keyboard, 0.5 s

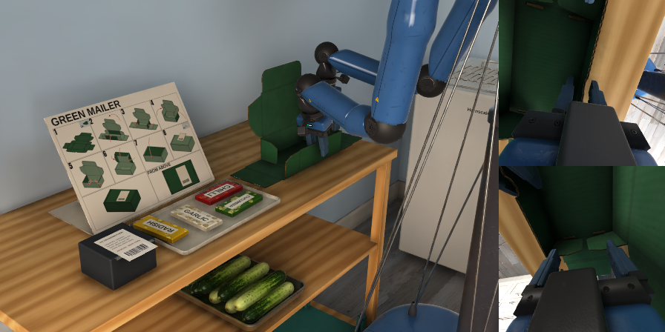R 238 649 1877, 0 100 0, -76 0 65, 87. L 211 687 1740, 19 95 25, 80 0 -61, 30. Base. Camera 731, 0 39 92, 100 0 0

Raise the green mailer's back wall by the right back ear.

L> a39 r53 s60 k5 q23 x30
